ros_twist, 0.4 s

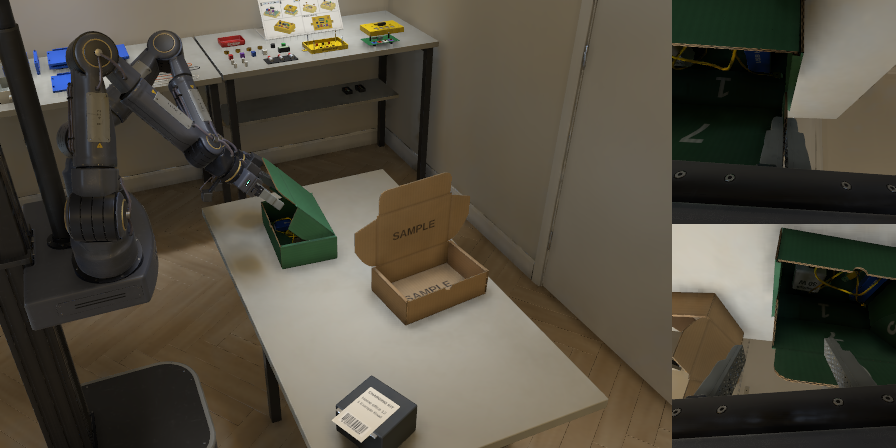R 475 -115 211, 68 -5 -73, -9 98 -16, 82. L 545 88 129, 76 -6 -65, 10 100 2, 2. Base. Camera 100 -1532 1085, 30 78 -55, 93 -37 -2

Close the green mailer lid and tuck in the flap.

right_twist: {linear: {x: -0.009, y: 0.052, z: 0.104}, angular: {x: -0.40, y: 0.42, z: 0.53}}
right_gripper: {position: 0.082}
left_twist: {linear: {x: 0.000, y: -0.001, z: 0.000}, angular: {x: 0.00, y: 0.00, z: 0.00}}
left_gripper: {position: 0.000}
cmd_vel: {linear: {x: 0.000, y: 0.000}, angular: {z: 0.000}}
